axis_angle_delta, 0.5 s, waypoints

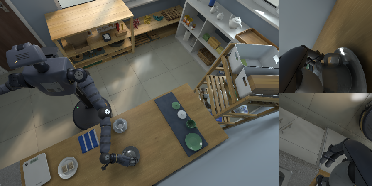R 357 -513 203, 94 14 -32, -32 -5 -95, 24, tips 15 28 124, 24 67 126, 6 66 126, -10 41 66, -22 39 59. L 650 531 58, -39 48 -78, -70 -70 -8, 94, tips 15 8 124, 21 -100 126, 4 -102 126, -13 -102 121, -28 -100 105. Base. Camera 683 589 1201, -45 6 -89, 11 99 1

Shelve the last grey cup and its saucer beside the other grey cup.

right position: 0.0 0.0 0.0; rotation: 0.75 0.66 -0.07 0.4; gripper: 2.4; thumb: -0.1 0.0 0.0; index: 0.0 0.0 0.0; middle: 0.0 0.0 0.0; ring: 0.0 0.0 0.0; little: 0.0 0.0 -0.1
left position: 0.0 0.0 0.0; rotation: -0.42 -0.90 -0.06 0.4; gripper: 7.5; thumb: 0.0 -1.3 0.0; index: 0.0 0.0 -0.1; middle: 0.0 1.0 -0.1; ring: 0.0 1.2 0.0; little: 0.1 1.4 0.5
base: 0.0 0.0 0.0
